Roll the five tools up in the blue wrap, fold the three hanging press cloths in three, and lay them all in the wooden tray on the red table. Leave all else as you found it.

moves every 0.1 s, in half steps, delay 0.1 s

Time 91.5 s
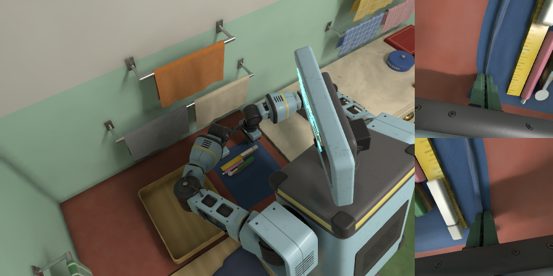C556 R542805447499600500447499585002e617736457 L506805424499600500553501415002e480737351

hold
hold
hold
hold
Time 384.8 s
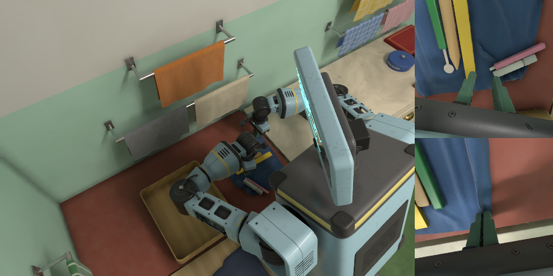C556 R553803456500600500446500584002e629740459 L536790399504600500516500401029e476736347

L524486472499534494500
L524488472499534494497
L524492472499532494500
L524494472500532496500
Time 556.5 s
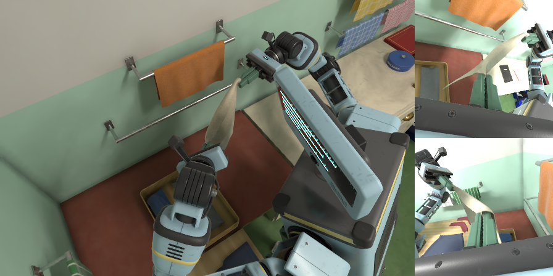C556 R517670410423520439438502578002e606709474 L497670355511560579587456521002e478695259

R433534466515504483500 L486534451480480476500
R435534465513504483500 L486534455480480478500
R437536465513504483500 L486534459480480478500
R439536467513504485500e443472471 L487534461480480478500
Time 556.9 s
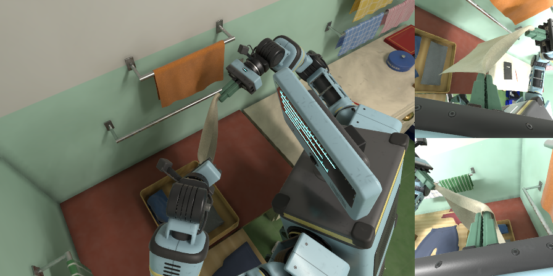C556 R501678403426536444440502580002e590704468 L494678344511569571573446541002e481697251

R441536469511504485500e445474469 L487534465482482479500
R443534471511502487500e449478468 L487534469482482479500
R445536471511502487500 L488536473482482479500
R450534474509502487500 L488534477482482481500
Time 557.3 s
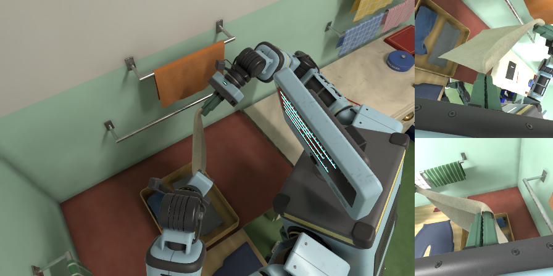C556 R490685397429548448442502582002e581700463 L491685337513576564559442556002e483698247

R452536478509502487500 L490534481482484481500
R454534480509502489500 L491532485485486483500
R456536482509502489500 L491532489486486483500
R458536484507502491500 L491534491485484483500
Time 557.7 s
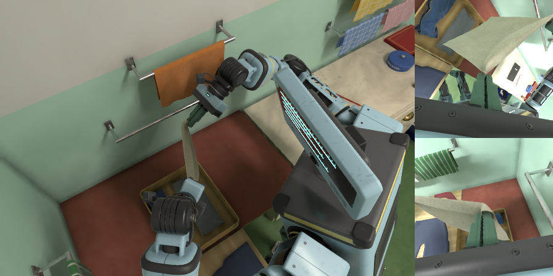C556 R479693392433558453443502582002e571697455 L489692333516581556543443570002e484700244

R458536484507502491500 L491534491485484483500
R461536485507502491500 L491532493487486485500
R460536483507502491500 L491532493487486485500
R462536483507502491500 L491532493485486483500
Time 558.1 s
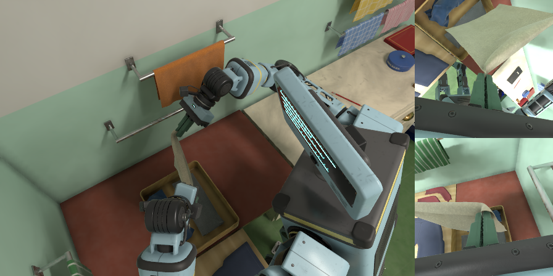C556 R468702388438566458445501583002e561697445 L487701331522585548526447581002e484702243

R465536485507502491500 L494532495485486483500
R467536485507502491500 L494534497487486485500
R469538485505502494500 L494532497487486485500
R469538487505502494500 L496532498487486485500
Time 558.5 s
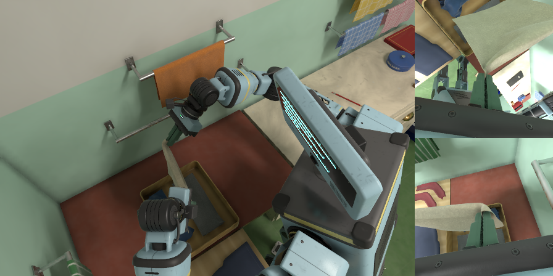C556 R461710384442573462446501584002e555698437 L485708329527587541510455589002e484704244

R471536488505500494500 L496532500487488485500
R475536488505500494500e483500467 L496532498487488485500
R477536488504502496500 L496530498487488487500
R483526491504502498500 L498524500489490489500
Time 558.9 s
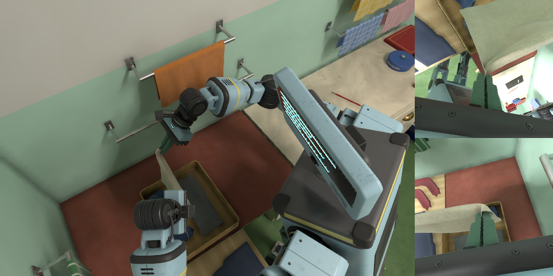C556 R455717381446576465446500584002e552698431 L484714329533587536498462593002e483705244

R490520495502500498500 L500516500491494493500
R496508500 L500508500496496496500
R500502500
hold
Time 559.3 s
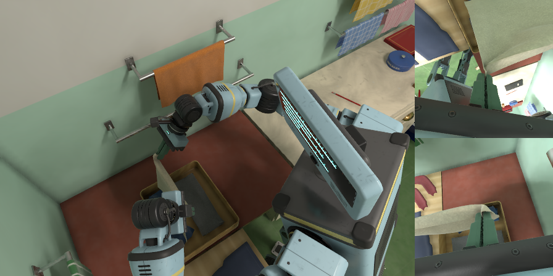C556 R452722380447578466446500584002e550700427 L484718329536587533491468594002e483706245

hold
hold
hold
hold
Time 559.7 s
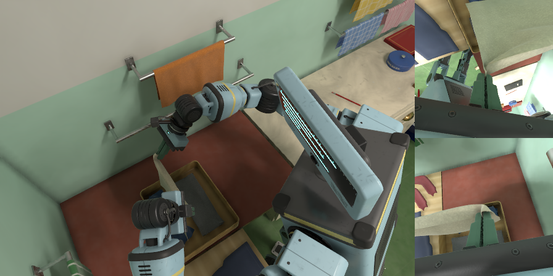C556 R452722380447578466446500584002e550700427 L484718329536587533491468594002e483706245

hold
hold
hold
hold
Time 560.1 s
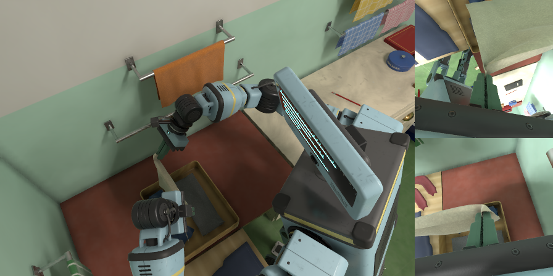C556 R452722380447578466446500584002e550700427 L484718329536587533491468594002e483706245

hold
hold
hold
hold
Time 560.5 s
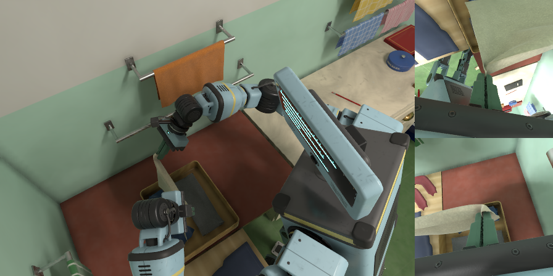C556 R452722380447578466446500584002e550700427 L484718329536587533491468594002e483706245

hold
hold
hold
hold
R502502502 L504500502
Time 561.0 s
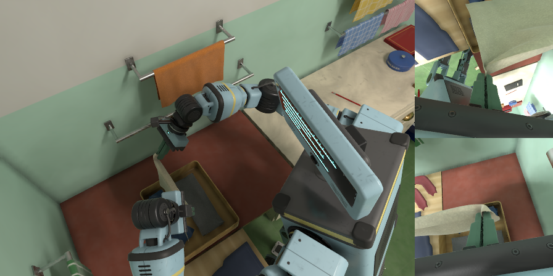C556 R452722380447578466446500584002e550700427 L484718329536587533491468594002e483706245

R508502503502502498500 L510502503
R513504507 L515504507
R517506509 L519506506
R517512509502500498500 L519510508500500498500
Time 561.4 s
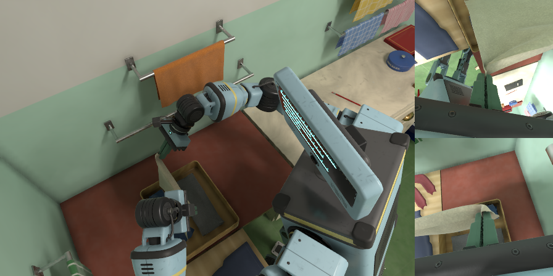C556 R454722381447578467447500585002e550699429 L486719330536587533491468594002e483706245

R517516509 L519516508
R517524511502500498500 L517524509498498498500
R519528510502500498500 L517526511498498496500
R521524514 L521522512498498496500
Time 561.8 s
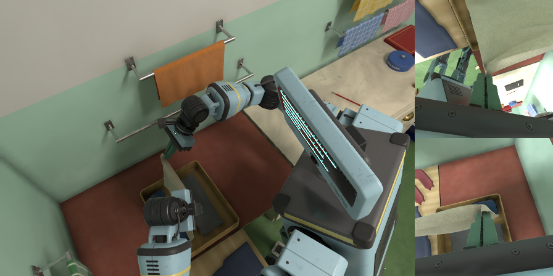C556 R459727383449580468447500585002e553702435 L491724333537587532490469595002e483708245

R523516516502500498500 L525518516498498496500
R530510520 L530512518498500496500e495496508
R534508521 L534506521497500494500
R536506525500500498500e525500536 L538504523497498492500
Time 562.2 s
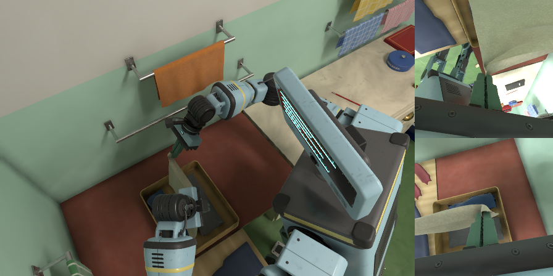C556 R464730387449580469447499585002e556704440 L496727336539587531488471595002e482708246

R538506525e527498536 L538506525497498492500
R538508525502500498500e529502534 L538510523499500494500
R536514523e529506532 L536514523499500494500
R534520523 L534520523497500492500
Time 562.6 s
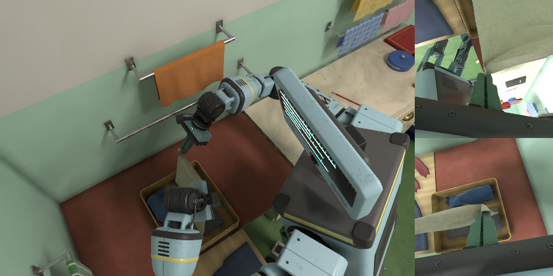C556 R474732392450581469447499585002e564705449 L506729342543585531486473595002e479708251

R534526523502500498500 L534526523497500492500
R534530523502500498500 L534530523499500494500
R534536523 L534536521497500494500
R534542523500500498500 L536542521497500494500
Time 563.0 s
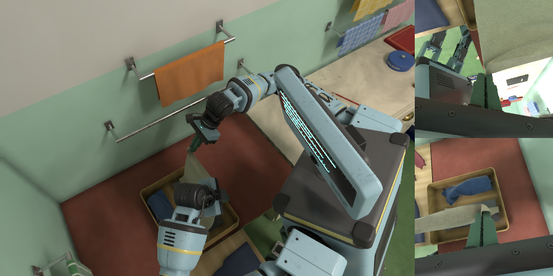C556 R482739397451582470447499585002e571709456 L513736347548583529485475596002e477711256

R532544523502500496500 L534544521498500496500
R526536520 L526536518498500496500
R519524512 L517524511500500496500
R508514505 L508514505
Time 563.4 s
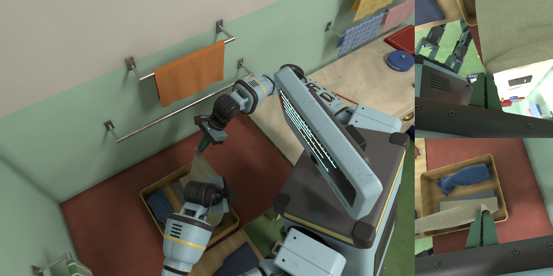C556 R488747402452583471447500585002e576713460 L519744351550582528484476596002e476715260

hold
hold
R500500500
hold
hold
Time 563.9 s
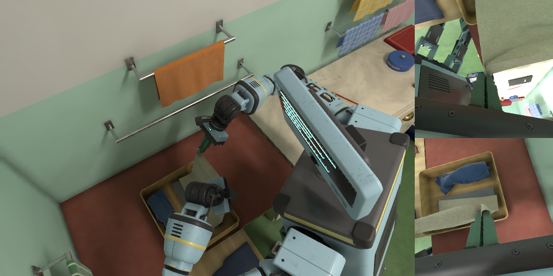C556 R488747401453583471447500585002e576714460 L520744351551581529484476596002e476715261

hold
hold
R492504497 L494504495498498500500
R483508491 L485508489496498502500
R477514486502500498500 L475514486494498505500
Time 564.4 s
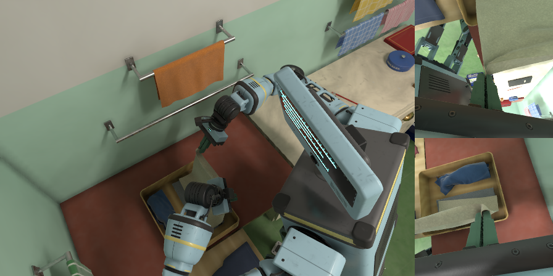C556 R486748401453583471447500585002e575714459 L518745350550582528484477596002e476715259

R471518484e474500480 L470518482492496505500
R469524485e474502478 L470522480492496505500
R471526484 L470526482494498505500
R471528484502500498500 L471530484494498505500
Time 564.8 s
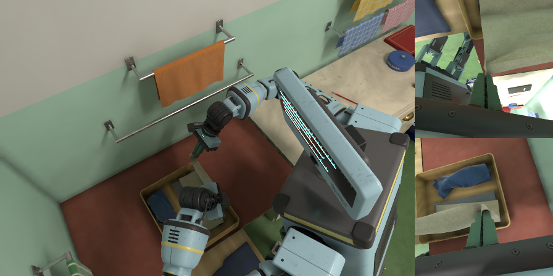C556 R480753397454584471447500585002e569715454 L511750346546585525482481596002e478716256

R471532484 L471532484495496506500
R471532486502500498500 L473532484495496506500
R473534488502500498500 L473534484495498506500
R475538488502502498500 L473538484495496506500
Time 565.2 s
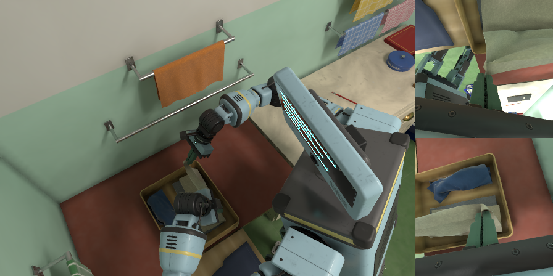C556 R474759394456585472446500584002e565717450 L506756343542588523481483597002e479717254

R473542486502502498500 L475542486495496506500
R473546486504500498500 L475548486495496506500
R475550488504500498500 L475552486495496506500
R475554490504500496500 L475556486497498506500
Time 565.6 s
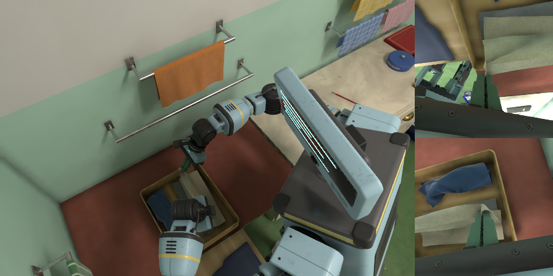C556 R468769391458587473447500585002e559722443 L500766340537590521479486597002e480719251

R477554490 L477556488497498506500e503508494
R481544492502500498500e484514473 L483546491496498504500
R488532495 L488530495496498504500
R492514499502500500500 L494516497498498502500
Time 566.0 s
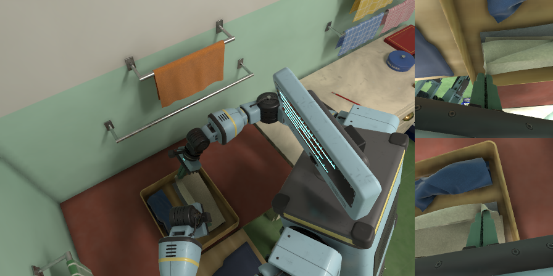C556 R463780389460588475446500584002e555727435 L495777338532593520478487597002e481722250

hold
hold
hold
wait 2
R508504505502502498500 L505504506498500500500
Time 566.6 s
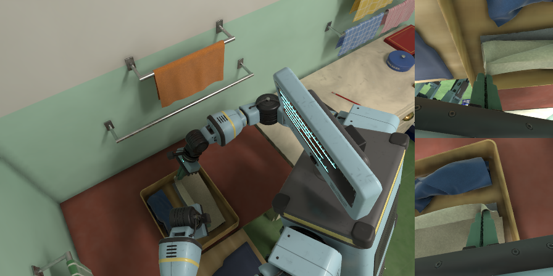C556 R463781389460588475447500584002e554727434 L495778338532593520477487597002e481722249

R517508513504502496500 L511510511498498500500
R522514518505500492500 L517516517496496502500
R526518522505500490500 L522520518494496503500
R528520524507500489500 L524522520494496503500
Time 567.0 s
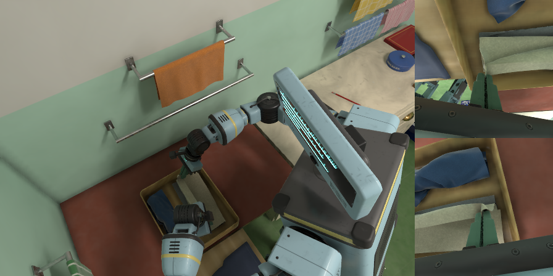C556 R467783392464591478447500585002e555727436 L498781341531593518476489596002e480723252

R528520524507500489500 L522524520494496505500
R528522522507500489500 L522524518494496505500
R528524520505500490500 L521526516494494503500
R526524522507500489500 L521528516494494505500
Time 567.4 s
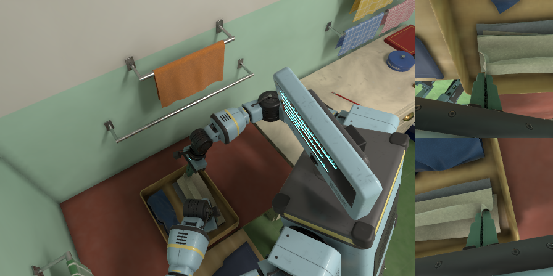C556 R473788397472594482447500585002e557728439 L503786345528595515473492596002e478727259

R526524522507500491500 L522528518494496505500
R526526520507500491500e505498506 L521530516494496505500
R524526518505500490500 L521530514494494505500
R517520515505500492500 L517524513494496503500
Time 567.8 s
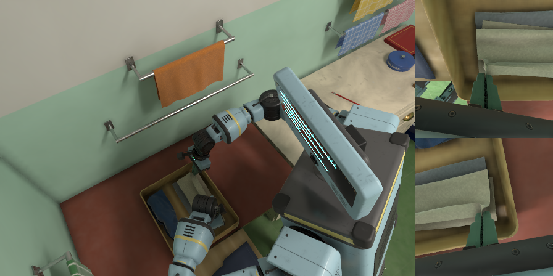C556 R479794401479597487447500585002e559728441 L507792349524596513470495595002e477731266

R513516509503500494500 L511518507496498502500
R505506506 L504508504
R502502502
hold
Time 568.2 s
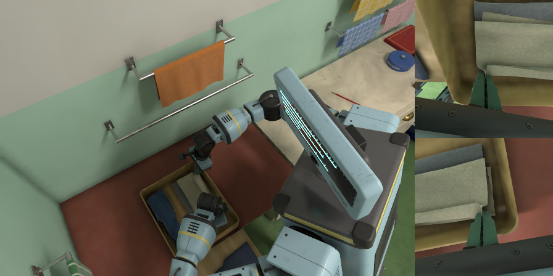C556 R481796403482598489447500585002e559729441 L510796350522597511468496595002e476733270

hold
R498502502500500500510 L500502498498500500510
R496504504500500500516 L502504496498500500516
R496504502 L502504496
R498502502 L502502496
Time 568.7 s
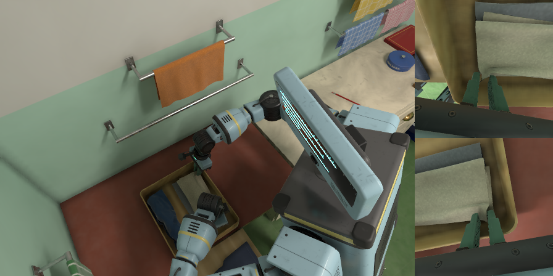C556 R481797404482598489447500585018e559729441 L510796350522597510468497595018e476733270

R500496500 L502496498
R500488500 L502488500
R500474500496500504500 L500474500504506500500
R500460500491498509508 L500460500508514501508
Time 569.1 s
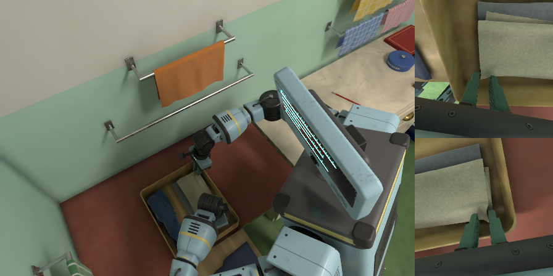C556 R481795404482598488447500585018e560728442 L510794349522597511469497595018e476732269

R500446500483496514500 L500444502510522503500e494470495
R502438498477494516505 L498438504512528503505e494466495
R502440496475494518500 L497440506512530503500e495470492
R502448496477494518500 L498448504512530505500
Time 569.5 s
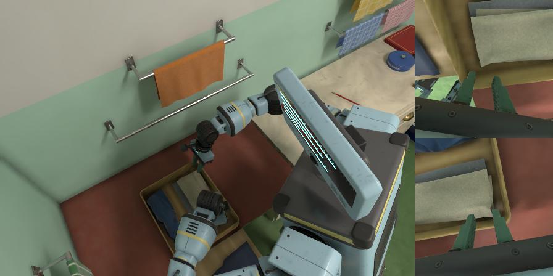C556 R481785404474594477445505583030e565727448 L510784350522596514484489598030e475727267

R502472498485496511500 L500470502508518503500
R500490500 L500492500502506500500
hold
hold
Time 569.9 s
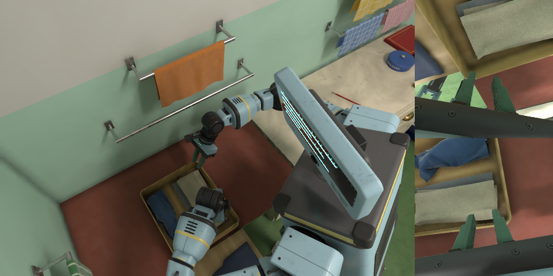C556 R481778403466588466442509581030e570728453 L510777350522596517498483599030e475724266

R504492502494500505500 L485494507505504506500
R508482505489500509503 L467486513511512509503
R513474509485500513500e535504529 L452476520515516515500
R515466511481500516503e543506532 L442472523518520519500
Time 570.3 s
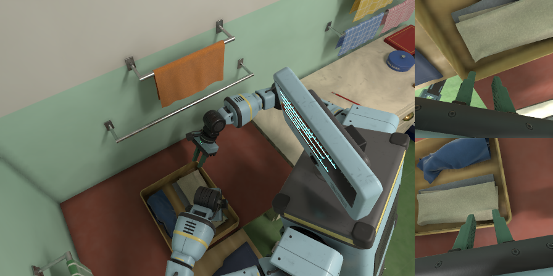C556 R482776404464585462441510580030e572728455 L506775352520596520503479598032e475723266

R517462513479500518500e549512532 L440470523520522518500
R519462512482500520500 L440468525522522518503
R521464510483500517500 L444470525520522520500
R521462512483502517504 L446468525520520520500
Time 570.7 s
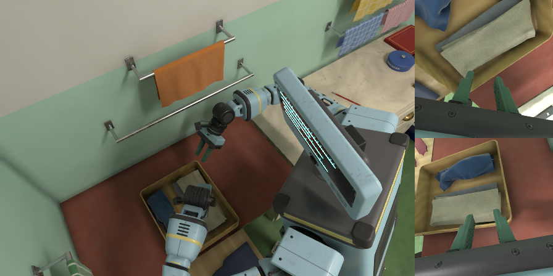C556 R486768406453573451440513579033e583730462 L493769357511594531522467592036e475721263

R521464514483502517500 L448466525520520520500
R521462514485502515500 L450466524520520520504e503488488
R521462514485502515500 L452466524520518518500e503488488
R523462514487502515500 L458464526520518518500
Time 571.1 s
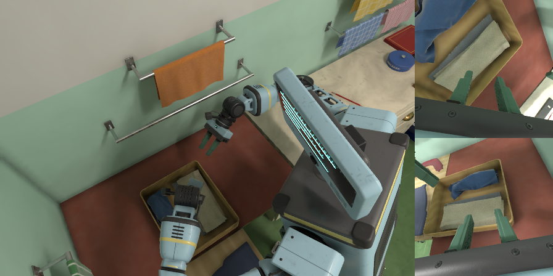C556 R491758409442559444439514578037e596733467 L480760363502589546544458579040e476718260

R523464516489502513500 L462466527520518518500
R523460516489502513503 L466464527520518518500
R525460516489502511500 L470464527520518518500
R526460518491502511500 L474462526520518518500
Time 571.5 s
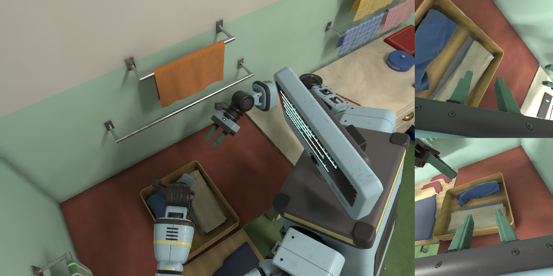C556 R497750413436548440439515578040e605734470 L472752369497581559561455565040e476718260

R526458522495506510500 L476460526520518518500
R526458526497510510500e543482514 L478458526522518518500
R527456530497512510500e547478514 L480456524522518520500
R527456532497514508500e549478512 L482454522522518520500
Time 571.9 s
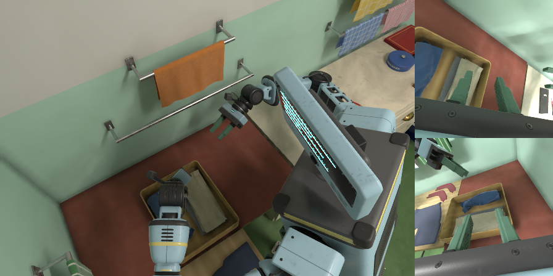C556 R503741418429540443442513581040e615731473 L467743375496570571575455548040e476718260

R527454536499516510500 L480452522522518520500
R525456538501518510500 L482454522522518520500
R524456540503520510500 L482454522522520522500e500498500
R524456540503522510500 L482454522522520520500
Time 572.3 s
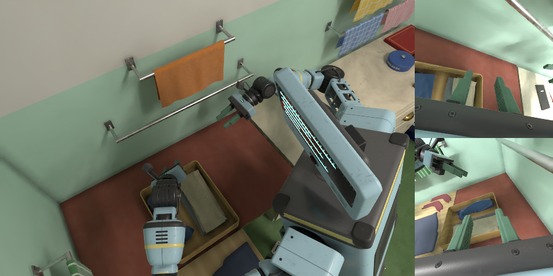C556 R508732425420535451451510587040e624727474 L463734380497559581586461532040e476718260

R524458540503522510500 L482454524524518520500
R522460542503520510500 L484458523524516520500
R520462540501520510500 L482460526522516518500
R517464539501520512500 L480460528521516516500
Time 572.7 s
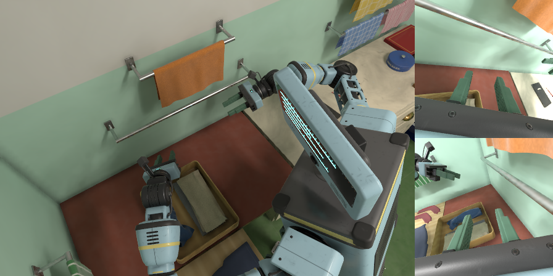C556 R514721435410529467467504594040e636721474 L459723385501542591595472511040e475720263

R515468537501518512500 L480464530523514514500
R513470535499516512500 L481468534523512514500
R513472535499516512500 L485470539523512512500
R511474535499516514500 L490470543523514512500
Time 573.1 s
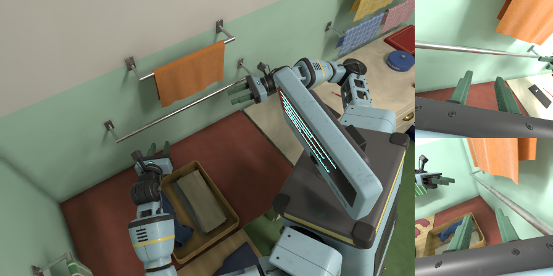C556 R517714443404520480480502598040e643719473 L455715393508526596598482497040e474726271

R507476536499516514500 L492472549521514512500
R507476536499516514500 L493472555521512512500
R505478536499516516500 L495474559523512512500
R505480534499514516500 L497478556521510510500
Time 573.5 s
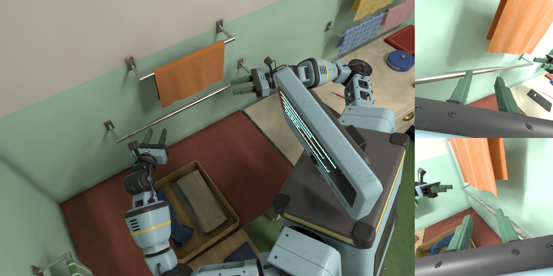C556 R519708451401509492492500600040e647720472 L453709404517511598598493484040e474732286

R502484528499512512500 L498484546517508507500
R502488520501508508500 L499488532512506505500
R501494508501504506500 L499494516
R500498502 L500498504502500500500
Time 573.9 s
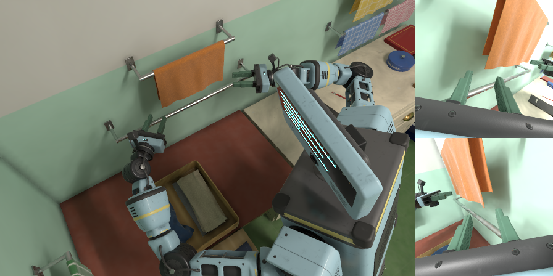C556 R520705456400501499499500600040e648722472 L453706413522501598598500478040e475734295

hold
hold
R490502501 L503498510
R478502500e474506506 L508498521500500502500
